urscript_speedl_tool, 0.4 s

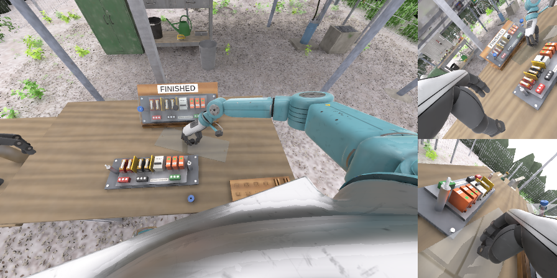R -76 562 346, -3 100 -9, -100 -4 -5, 12, tips 15 34 124, 22 57 125, 4 63 125. L -487 324 134, 0 100 1, -21 1 -98, 66, tips 15 -6 124, 21 -88 125, 4 -87 125. Base. Head -18 57. Camera 587, 0 84 55, 100 0 0

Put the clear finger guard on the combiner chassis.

speedl(in_tool([0.001, 0.003, -0.015, 0.01, 0.00, -0.04]), a=5) # right
rq_move(255) # right
set_thumb([0.003, 0.016, -0.007]) # right
set_index([-0.003, -0.011, -0.005]) # right
set_middle([0.001, -0.010, -0.003]) # right
speedl(in_tool([0.000, 0.000, 0.000, 0.00, 0.00, 0.00]), a=5) # left
rq_move(79) # left
set_thumb([0.000, 0.000, 0.000]) # left
set_index([0.000, 0.000, 0.000]) # left
set_middle([0.000, 0.000, 0.000]) # left
set_base([0.000, 0.000, 0.000])
set_head([0.00, 0.00])
